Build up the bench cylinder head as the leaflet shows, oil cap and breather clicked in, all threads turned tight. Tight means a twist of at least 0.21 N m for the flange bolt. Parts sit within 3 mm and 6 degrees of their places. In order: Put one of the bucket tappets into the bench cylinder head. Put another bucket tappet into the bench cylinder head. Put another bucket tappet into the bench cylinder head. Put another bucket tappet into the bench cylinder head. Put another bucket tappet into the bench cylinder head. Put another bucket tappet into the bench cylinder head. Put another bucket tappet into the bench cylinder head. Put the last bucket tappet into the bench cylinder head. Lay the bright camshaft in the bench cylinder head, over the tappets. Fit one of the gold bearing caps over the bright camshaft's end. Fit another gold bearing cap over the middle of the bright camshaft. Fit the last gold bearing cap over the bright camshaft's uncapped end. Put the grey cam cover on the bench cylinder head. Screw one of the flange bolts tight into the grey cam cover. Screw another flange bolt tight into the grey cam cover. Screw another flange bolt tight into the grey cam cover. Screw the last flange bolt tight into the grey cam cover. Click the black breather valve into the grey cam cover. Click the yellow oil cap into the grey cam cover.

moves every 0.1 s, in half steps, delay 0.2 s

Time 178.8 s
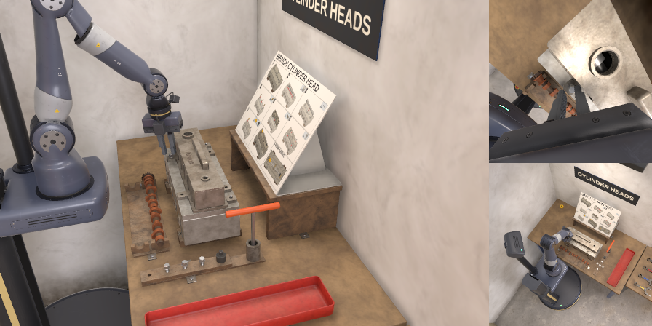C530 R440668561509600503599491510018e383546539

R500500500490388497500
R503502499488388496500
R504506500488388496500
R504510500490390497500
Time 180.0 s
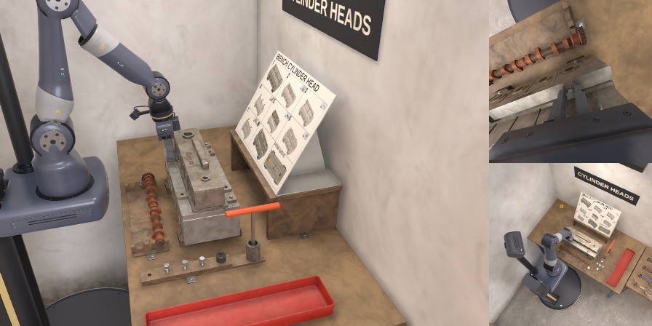C530 R441671561509600502480499598018e386547540

hold
hold
R499500497502508501500
R499500497504548500500
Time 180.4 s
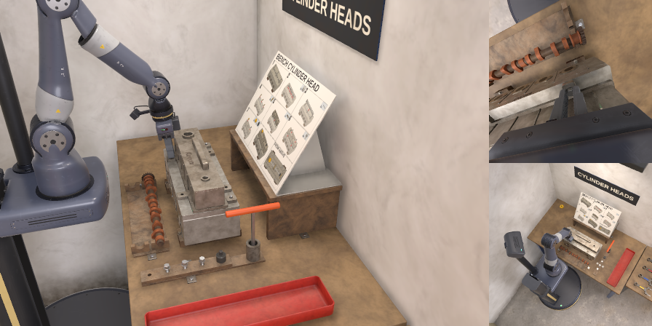C530 R441671562509600502481500598013e386547540

R499502497508590502500
R498502499512610504500
R498500499512614504500
R498500499512614504500
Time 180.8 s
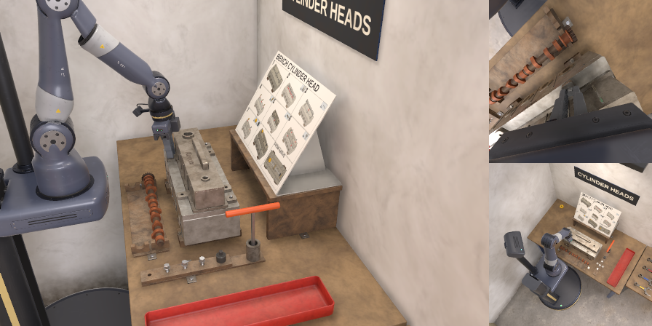C530 R441671561509600502537495593012e386547540

R498500499513618502500
R500500500511614501500
R500500500513612502500
R500500500513616502500
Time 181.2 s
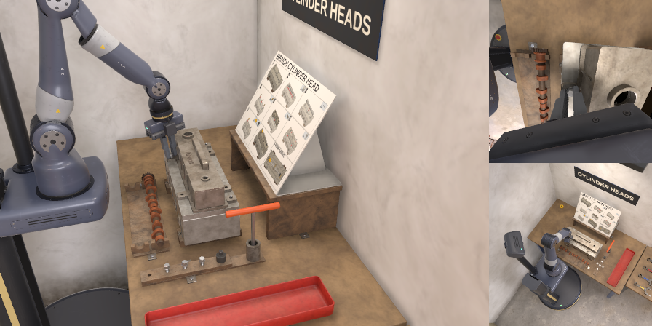C530 R441671561509600502590491542011e386547541

R500500500513616502500
R501500498512614499500
R501500498512616499500
R501500498511614501500
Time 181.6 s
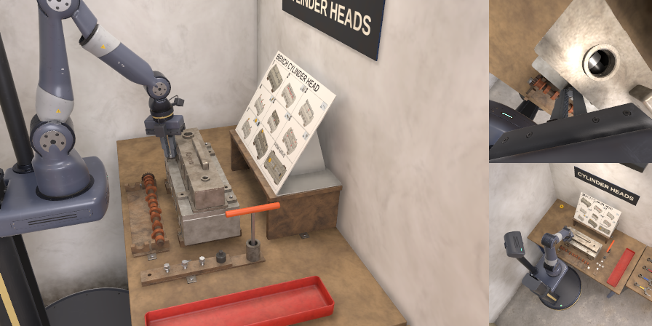C530 R441671561508600502590493457011e386547540

R501500498512616504500
R501500498512614504500
R501500498510614503500
R501500498511614501500
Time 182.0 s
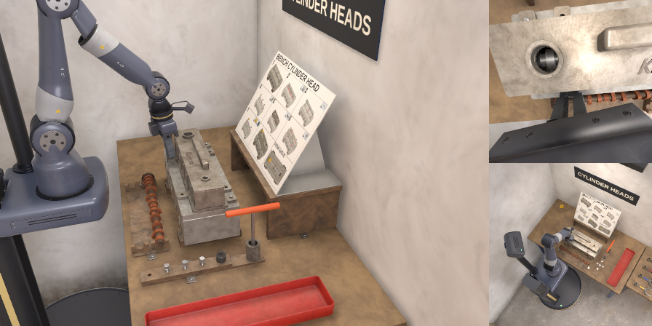C530 R441671561509600502525500403011e386547540

R501500498513616502500
R501500498514614503500
R501500498514616503500
R501500498513616500500
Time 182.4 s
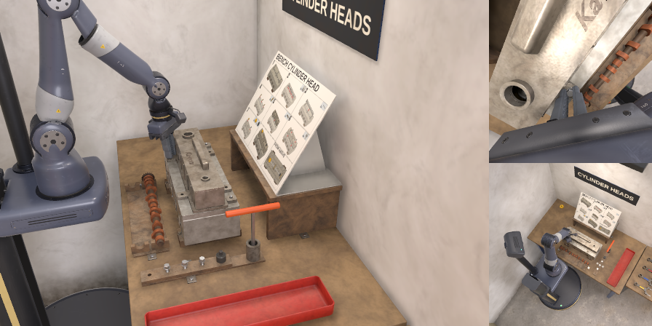C530 R441671562509600501444506418011e386547541

R501500498513616500500
R501500498513616500500
R501500498511616501500
R501500498511614501500
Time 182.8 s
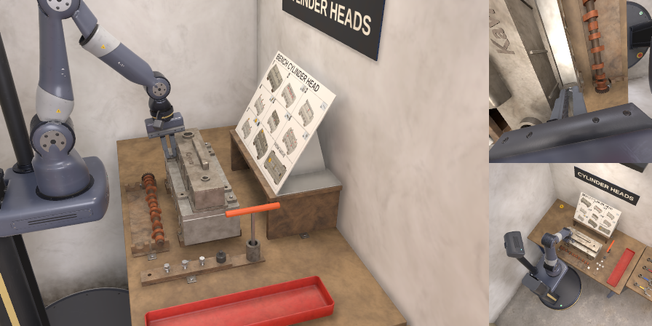C530 R441671562508600502401509491012e386547540

R501500498511606501500
R499500497507568499500
hold
hold
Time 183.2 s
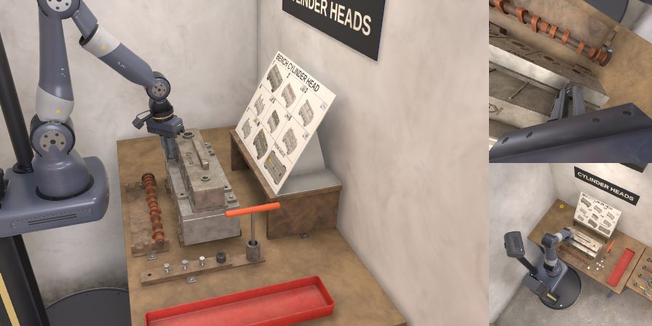C530 R441671562509600503424505565011e386547540

R499500497498500499500
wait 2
R499500497498500499510
R499500497498500499507
hold
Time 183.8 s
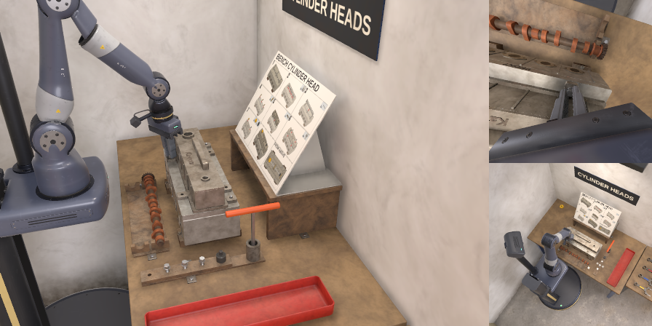C530 R441671562509600503427505569011e386547540

hold
R500498500500492500500
R498494499496452498500
R496488498492408498500
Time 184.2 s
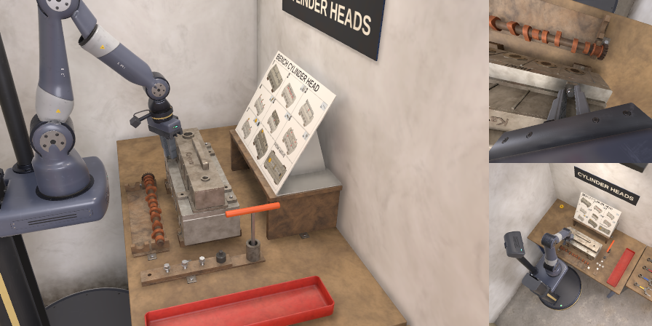C530 R441671561509600502427505568018e386547540

R495488497488388496500
R495490497488386496500
R496494498490384497500
R499498497490386497500
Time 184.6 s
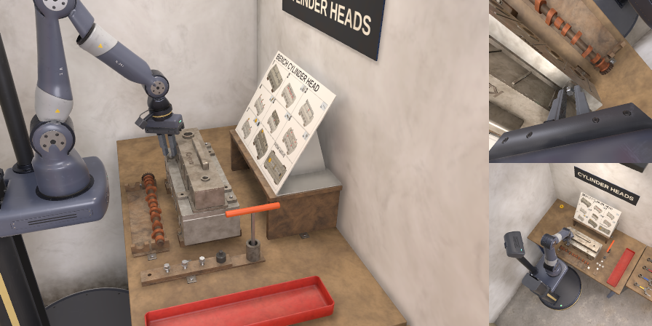C530 R440669561510600502401509507018e383546539

R501500498490384497500
R500500500490384497500
R500500500488384496500
R501500498488384496500
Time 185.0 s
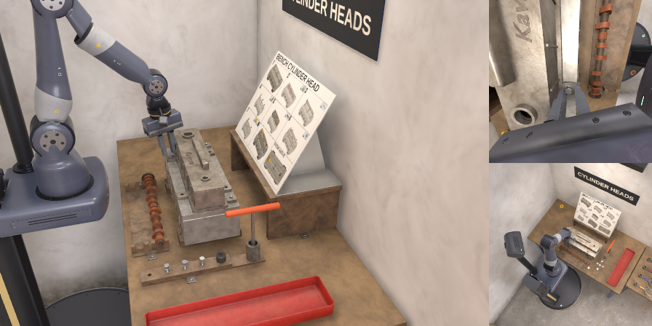C530 R440669561509600503431508428018e383546539

R501498498490384497500
R498498499490386497500
R498500499488386496500
R500500500488384496500
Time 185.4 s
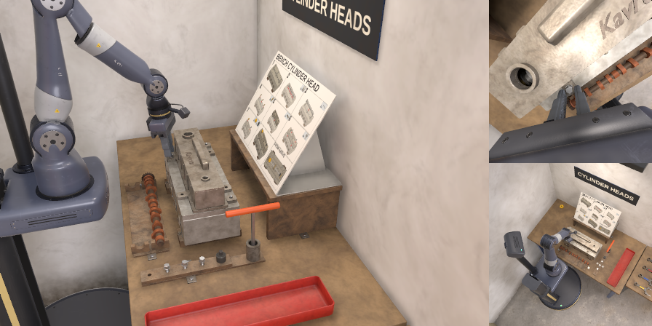C530 R440669561509600503510502401018e383546539

R501500498490386497500
R501500498490386497500
R498500499488384496500
R498498499488384496500
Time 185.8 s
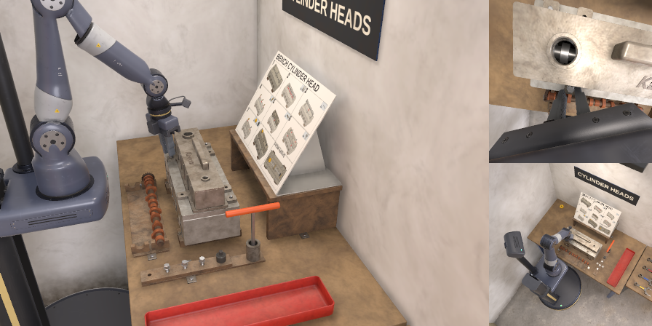C530 R440669561509600503582494444018e383546539

R501498498488386496500
R501500498490386497500
R502504501490384497500
R504506500488386496500
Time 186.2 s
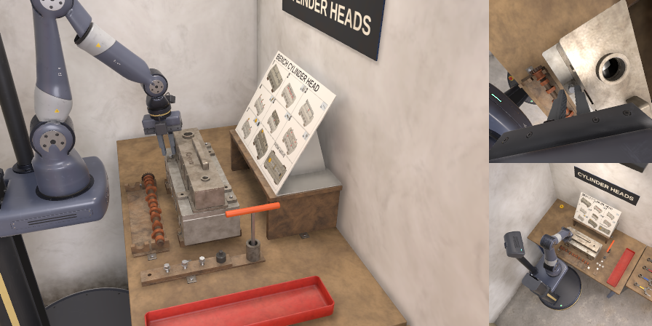C530 R440669561509600502596490528018e383546539

R504510500488384496500
R504510500490394497500
R503506499494434499500
R500502500498476499500
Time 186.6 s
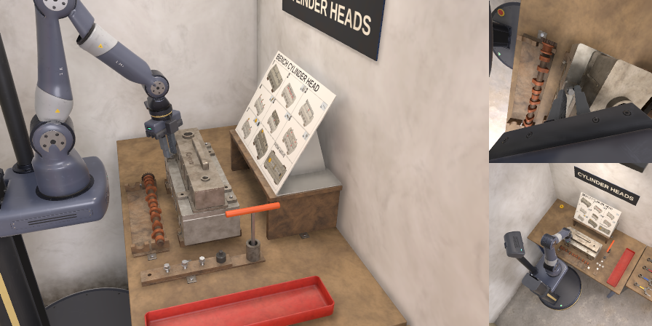C530 R441670561509600502541494591018e386547540

hold
hold
R499498497500502500482
hold
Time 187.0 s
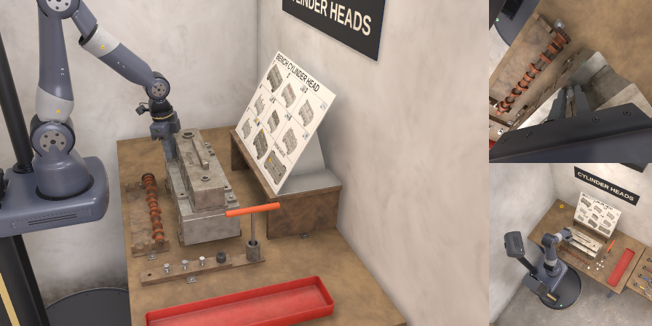C530 R441671562509600502522496598018e386547540

hold
hold
R500500500502508501500
R500500500504548500500
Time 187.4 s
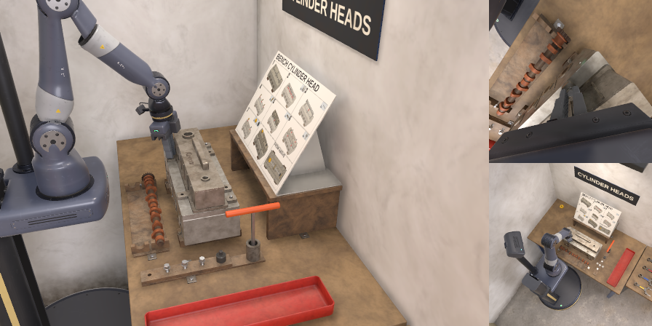C530 R441671561509600502522496597011e386547540

R500502500508590502500
R500502500513612502500
R500502500514614503500
R500502500514616503500
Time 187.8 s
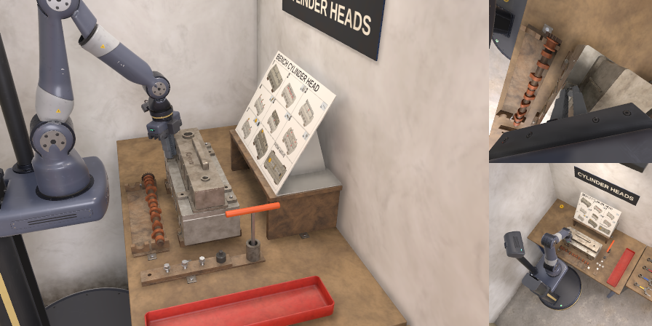C530 R441671561509600501563494577011e386547541

R500502500513616500500
R500502500513616500500
R500502500513614500500
R500502500513616502500
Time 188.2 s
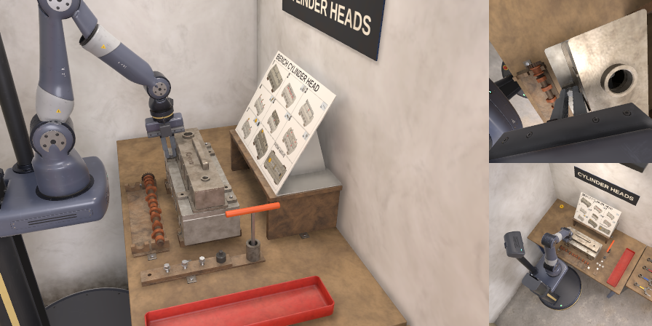C530 R441671561509600501600491501012e386547541

R501500498513616502500
R501500498511616501500
R501500498511616501500
R501500498513614502500
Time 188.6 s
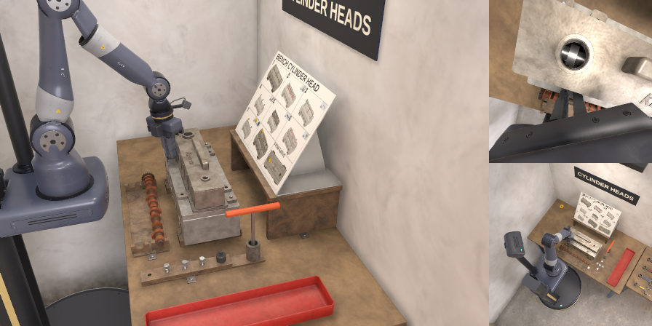C530 R441671561509600502565496424011e386547540

R501500498513616502500
R501500498512616504500
R501500498513616505500
R501500498514616503500
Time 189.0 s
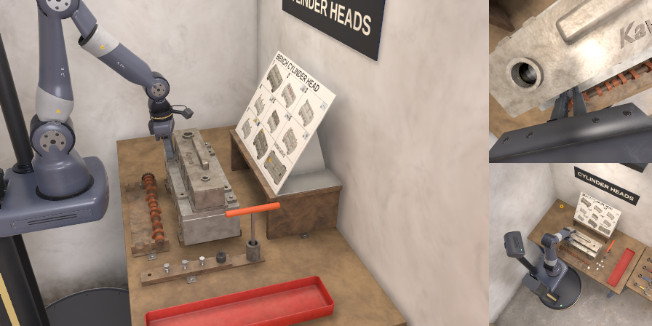C530 R441671561510600501484503401011e386547541

R501500498513616502500
R501500498513616500500
R501500498513616500500
R501500498513616500500
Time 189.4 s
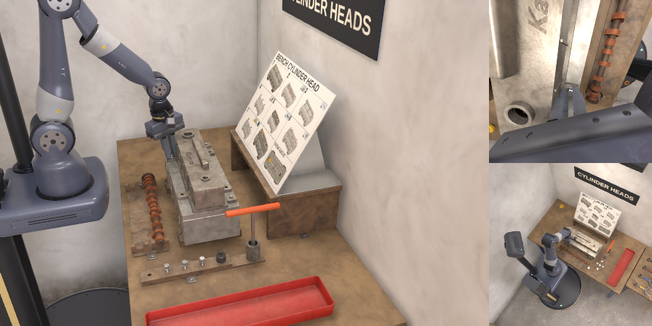C530 R441671562508600501414508449012e386547541

R501500498513618502500
R501500498511616501500
R501500498509606500500
R501500498507566499500
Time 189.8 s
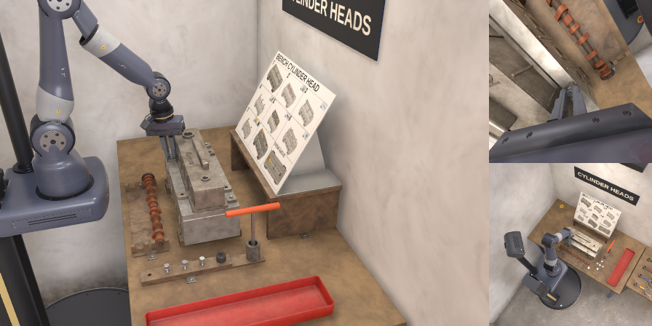C530 R441671562508600502406507534011e387547541

R501500498503524499500
hold
hold
R501500498498498499510
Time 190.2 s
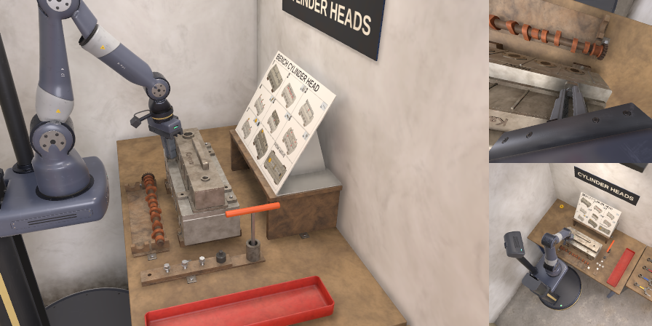C530 R441671562509600503427505569011e386547540

R501500498498498499507
R499500497500500500500
R498500499
R498498499500492500500
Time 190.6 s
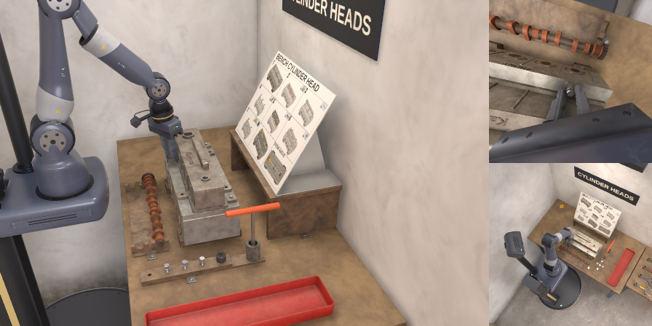C530 R441671561509600502427505568018e386547540

R498494499496454498500
R496488498493412496500
R495488497490392497500
R495490497488390496500
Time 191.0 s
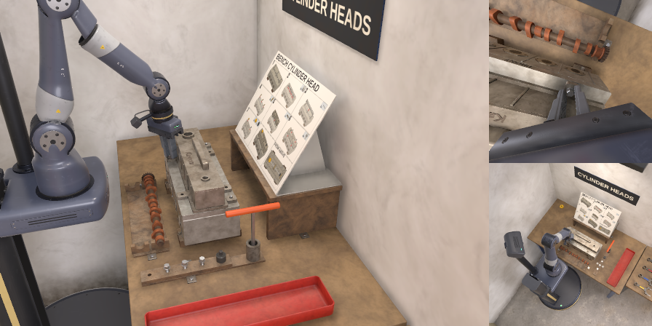C530 R441671561509600503413507549018e385547540

R496496498488388496500
R498500499490390497500
R503502499490390497500
R504506500490390497500
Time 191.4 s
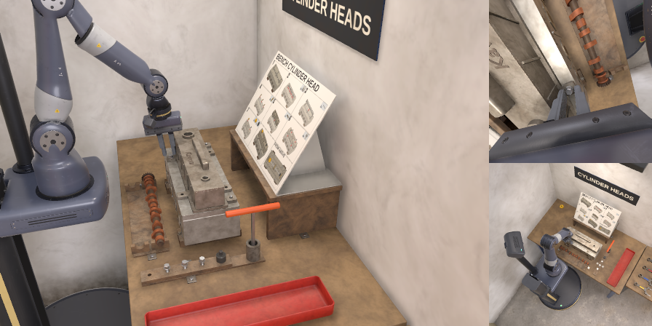C530 R440669561509600502406510468018e383546539

R506510501490388497500
R504510500490398497500
R501506498494436499500
R500502500498476499500
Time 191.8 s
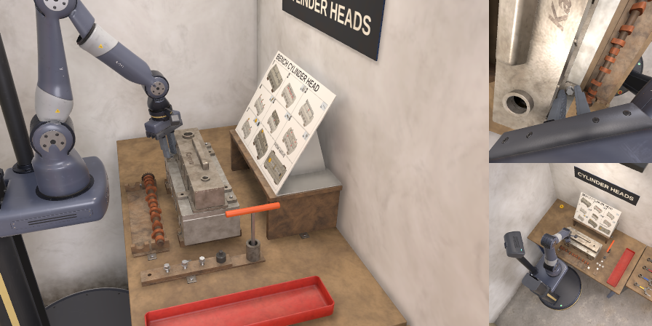C530 R441671561509600503459506409018e386547540

hold
hold
R499500497500500500482
hold
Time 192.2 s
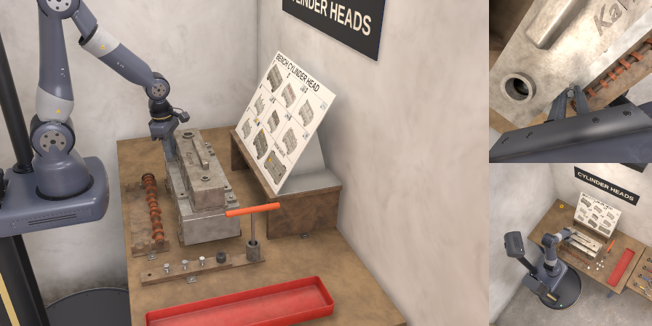C530 R441671562509600503478505403018e386547540

hold
hold
R498498499500508500500
R498500499504546502500
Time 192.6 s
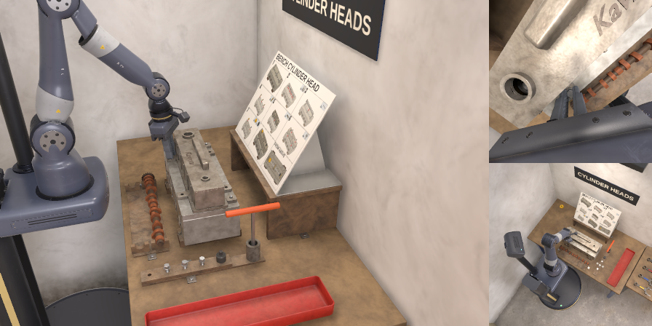C530 R441671561509600503478505403011e386547540

R498500499508584502500
R500500500513604502500
R500500500514608503500
R500500500514606503500
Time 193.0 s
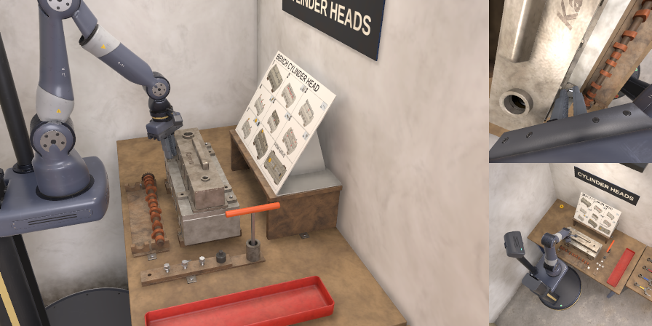C530 R441671561509600501432507427011e386547541

R500500500513606500500
R500500500512608499500
R500500500512606499500
R500500500509590500500
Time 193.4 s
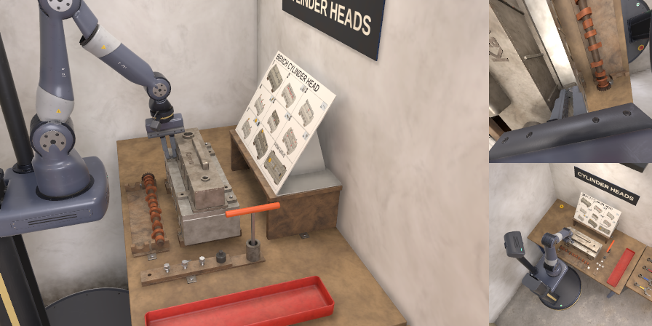C530 R441671561508600502401508509011e387547541

R500500500507570499500
R500500500505552498500
R501500498504538500500
R501500498503522499500
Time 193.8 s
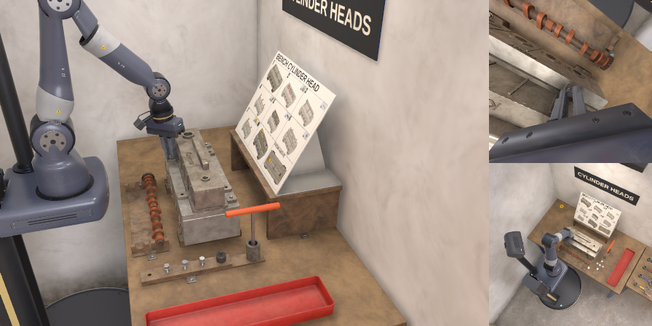C530 R441671561509600502415506552011e387547541

hold
hold
R500500500499502497510
R500500500499502497507
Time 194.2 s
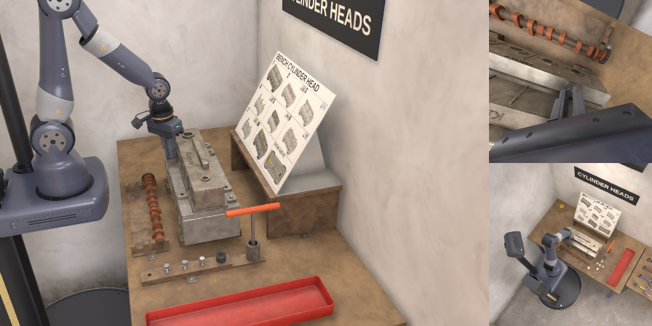C530 R441671561509600503419505559011e387547540

hold
hold
hold
hold
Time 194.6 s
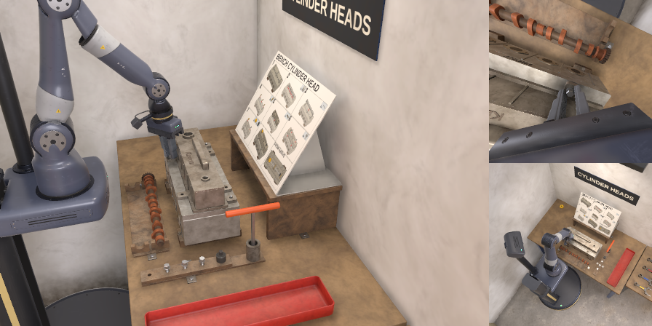C530 R441671562510600502420506560018e386547541

R501486498
R498474495502498501500
R487472473502486501500
R475478447499472502500
R463494423499460502500
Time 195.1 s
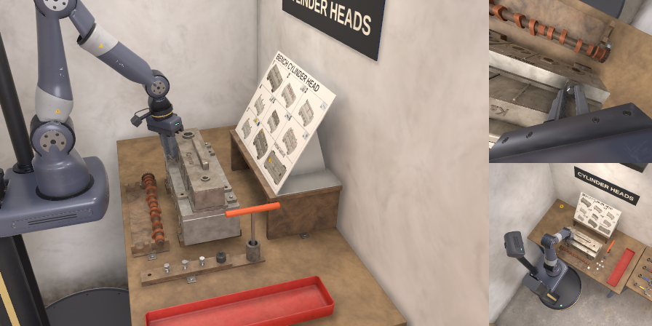C530 R441668561509600503419506558018e382546538

R456510410499452502500
R454518405499448502500
R455518403496448503500
R460520399496446503500
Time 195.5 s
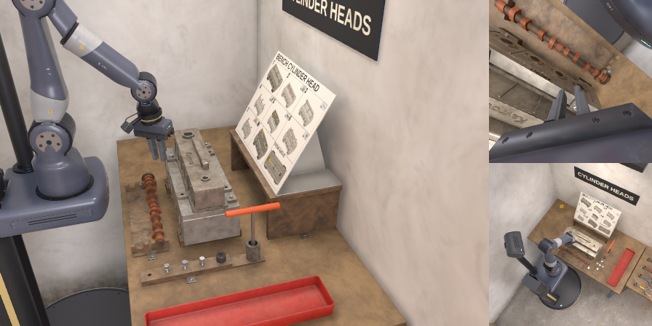C530 R432668544507600505405505530018e374545533

R467520398496444503500
R480522395496442503500
R492522393496440500500
R507522394496440500500
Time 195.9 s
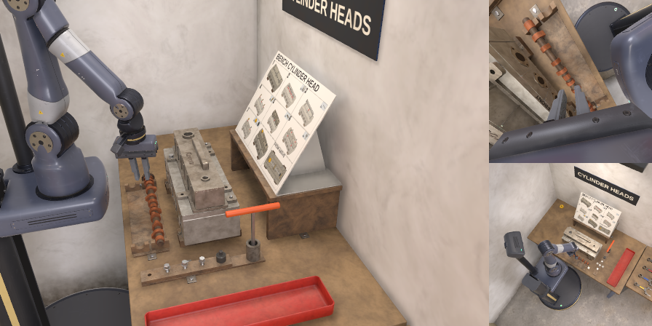C530 R424672522503600506401504489018e375545530

R522520396495440502500
R539520398495440502500
R548522401496442500500
R559520407496444500500
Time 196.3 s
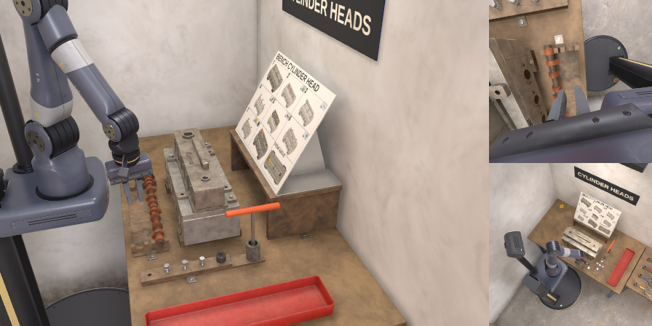C530 R426676500500600505415503447018e388548519

R565518412496446500500
R567520413496446498500
R565520417496448498500
R558526426496454498500
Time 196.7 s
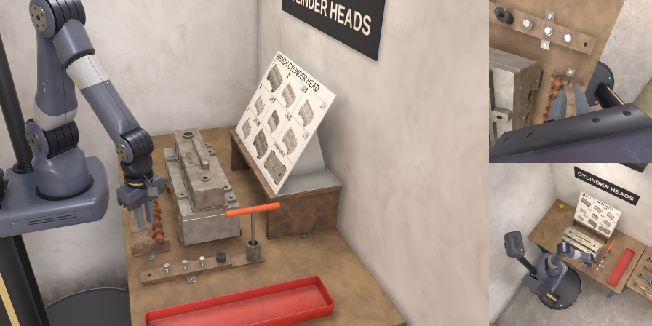C530 R438681480499600503444502417018e400555507

R549530440496464498500
R527530464496478498500
R508528488
R500516500
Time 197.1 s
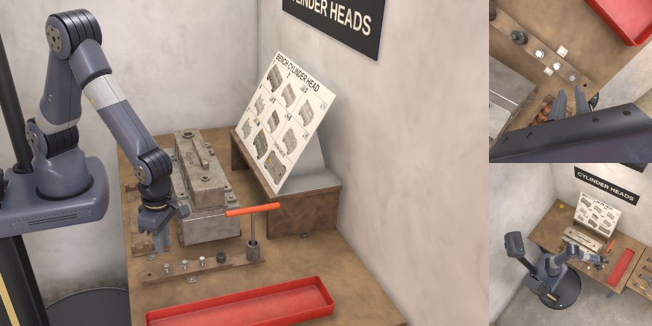C530 R450687465499600501472500404018e409563498

hold
R499500502
hold
hold
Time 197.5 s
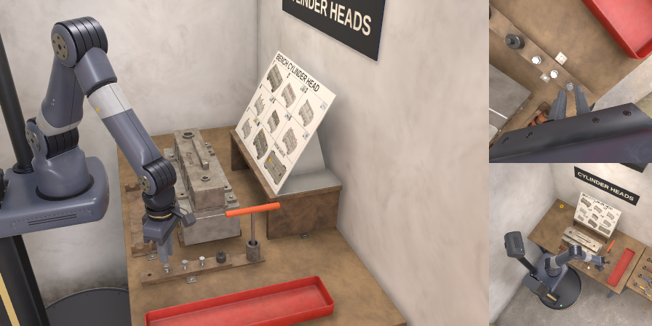C530 R450690464500600500474500404018e410564497

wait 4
R499498502
hold
hold
hold
R496516503500498500500
R494532504500496500500
R495538504500496500500
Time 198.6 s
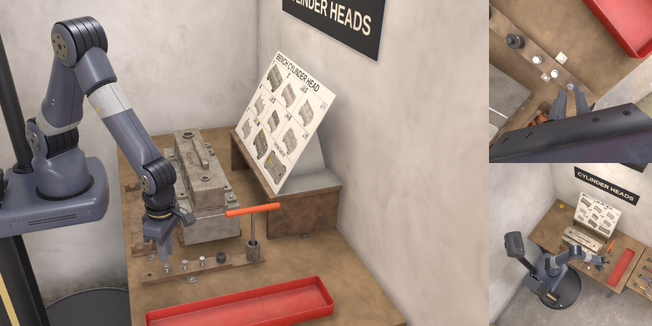C530 R450690465500600500474500404018e411564497

R496534503
R499520502
hold
hold
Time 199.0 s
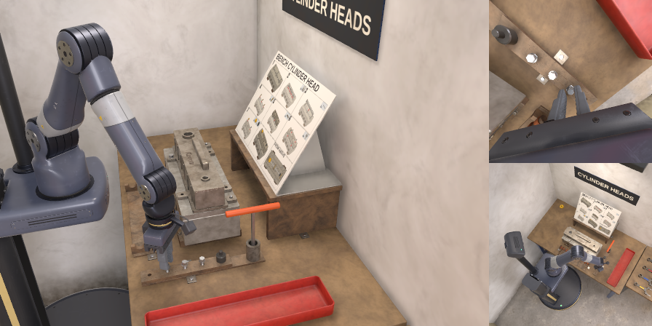C530 R449698465499600500476500403018e414568494

hold
R500498500501500498482
hold
hold
hold
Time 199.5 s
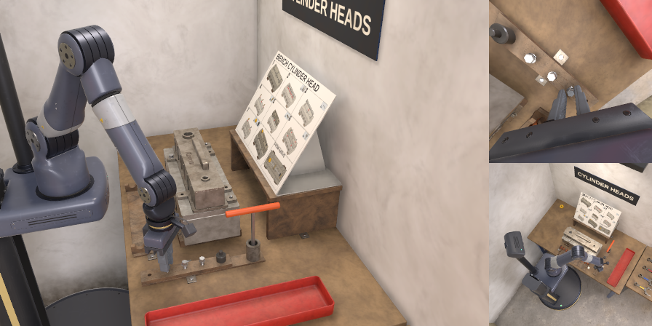C530 R449698465500600500476500403013e414568494

hold
hold
R497486501
R497470501
R500444500
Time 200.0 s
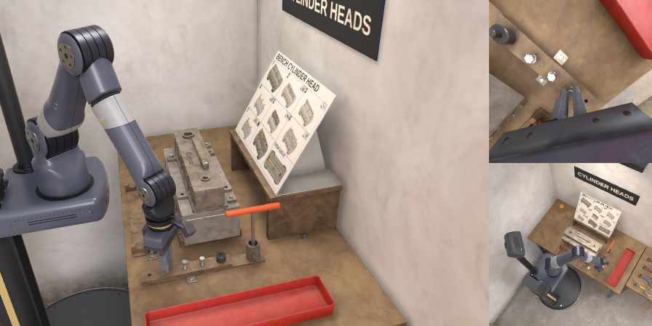C530 R449696465500600500476500403011e413567495

R499422502
R499402502499498502500
R502394505
R509394514502494501500
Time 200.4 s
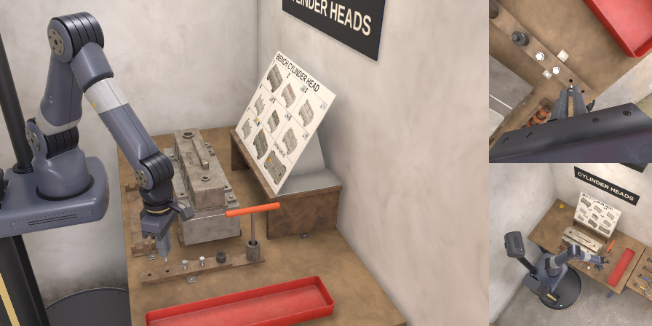C530 R449681465500600500476500403011e405559501

R515394523502490501500
R526404538500484500500
R534418551500478500500
R545432566500470500500
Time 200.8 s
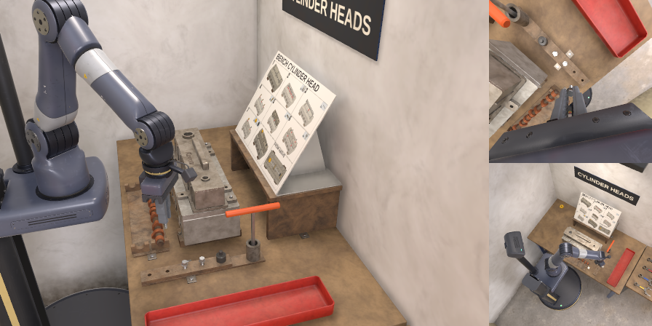C530 R453659470500600500484500401011e396552511

R551446576500466500500
R556462580503464499500
R560470585503462499500
R561476587500462500500
